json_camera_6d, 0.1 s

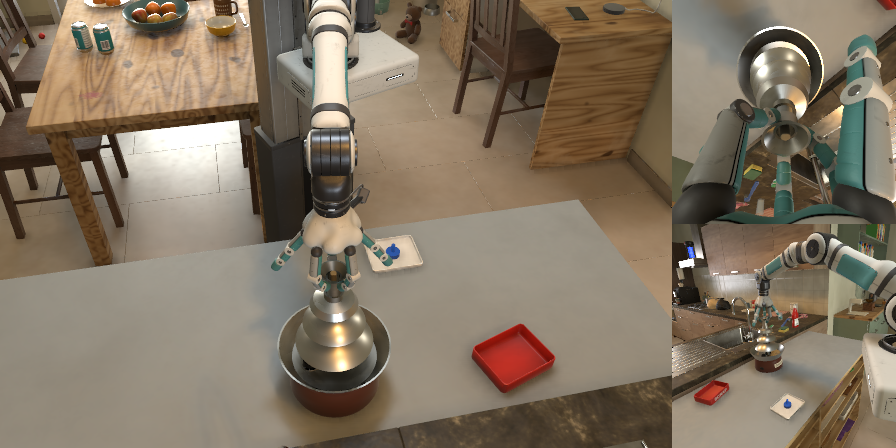R -5 93 1065, 1 80 60, 5 60 -80, 28, tips 0 -20 145, 99 -32 140, 14 18 146, -13 18 145, -100 -32 140. Base. Camera 1096, 0 -74 -67
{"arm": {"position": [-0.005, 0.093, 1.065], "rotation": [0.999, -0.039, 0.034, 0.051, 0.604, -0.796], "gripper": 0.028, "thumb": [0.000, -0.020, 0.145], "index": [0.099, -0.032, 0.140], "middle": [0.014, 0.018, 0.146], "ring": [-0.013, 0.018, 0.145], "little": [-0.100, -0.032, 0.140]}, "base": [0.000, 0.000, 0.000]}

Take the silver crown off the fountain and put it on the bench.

{"arm": {"position": [-0.005, 0.090, 1.062], "rotation": [0.999, -0.040, 0.034, 0.051, 0.601, -0.798], "gripper": 0.013, "thumb": [0.000, 0.013, 0.119], "index": [0.096, -0.031, 0.142], "middle": [-0.007, -0.010, 0.122], "ring": [0.006, -0.007, 0.124], "little": [-0.098, -0.032, 0.141]}, "base": [0.000, 0.000, 0.000]}
